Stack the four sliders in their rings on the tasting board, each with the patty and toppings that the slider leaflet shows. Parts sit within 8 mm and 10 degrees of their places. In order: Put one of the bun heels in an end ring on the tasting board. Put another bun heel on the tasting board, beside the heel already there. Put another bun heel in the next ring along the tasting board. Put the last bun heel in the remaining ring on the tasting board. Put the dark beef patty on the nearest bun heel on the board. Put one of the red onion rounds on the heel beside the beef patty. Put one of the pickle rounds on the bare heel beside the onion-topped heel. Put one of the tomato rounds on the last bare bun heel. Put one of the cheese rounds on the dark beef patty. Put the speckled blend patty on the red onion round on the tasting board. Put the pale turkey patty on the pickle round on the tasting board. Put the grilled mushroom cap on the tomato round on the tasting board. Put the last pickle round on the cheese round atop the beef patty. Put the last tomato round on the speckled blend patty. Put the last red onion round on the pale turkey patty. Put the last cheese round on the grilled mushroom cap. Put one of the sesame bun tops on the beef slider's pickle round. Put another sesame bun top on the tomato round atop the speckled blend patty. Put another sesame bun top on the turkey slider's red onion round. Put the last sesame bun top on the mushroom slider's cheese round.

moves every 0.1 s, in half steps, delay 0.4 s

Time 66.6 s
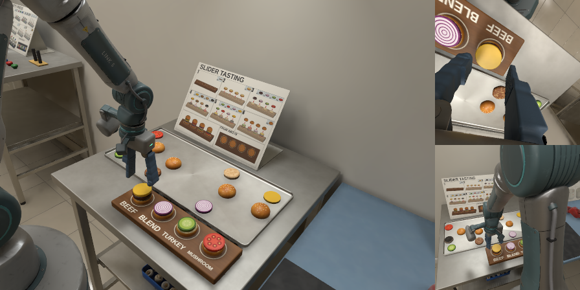C531 R450638439491599504411490543063e423503381

R503534540
R500524517
R499512501
hold
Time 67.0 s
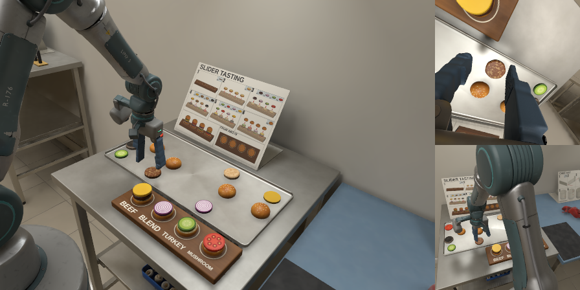C531 R451644458490599503410490543062e427512397

hold
hold
R499510499
R497522497
